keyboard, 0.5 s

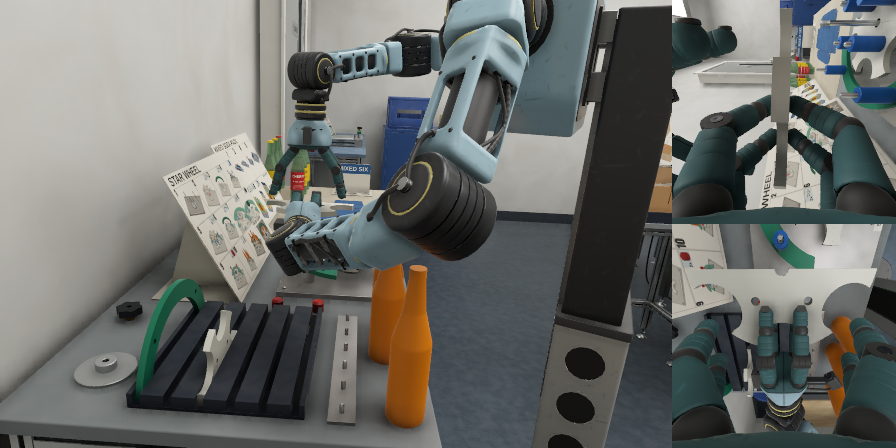R -46 197 899, 0 100 0, 100 0 -5, 112, tips 18 -65 131, 19 66 131, -19 66 131, -19 -66 131. L -46 244 914, 5 -2 100, 0 100 2, 3, tips 18 9 130, 19 -10 131, -19 -11 130, -19 9 131. Base. Camera 426, 1 29 96, 100 -4 0

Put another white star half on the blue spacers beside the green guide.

R> a2 f19 w2 k1 L> x3 thumb 0 0 1
